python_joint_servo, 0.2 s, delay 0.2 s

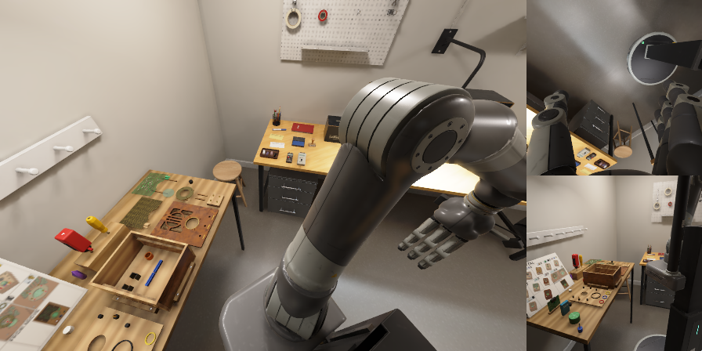R joints 58 14 -48 108 -9 74 139, -22 -464 288, 0 0 -100, 0 100 0, 152, tips 0 -92 176, 30 90 178, 0 90 178, -30 90 178. Torso joints 858. Base. Head -30 45. Camera 12 116 830, 61 -35 -71, -50 -86 0
arm.servo_j([1.017, 0.251, -0.835, 1.891, -0.149, 1.283, 2.421])
arm.gripper.move(0.152)
arm.move_thumb(0.000, -0.092, 0.176)
arm.move_index(0.030, 0.090, 0.178)
arm.move_middle(0.000, 0.090, 0.178)
arm.move_ring(-0.030, 0.090, 0.178)
torso.move(0.858)
base.move(0.000, 0.000, 0.000)
head.move(-0.526, 0.787)

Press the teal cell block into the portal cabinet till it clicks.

arm.servo_j([1.021, 0.252, -0.836, 1.890, -0.147, 1.284, 2.415])
base.move(0.075, 0.000, 0.000)
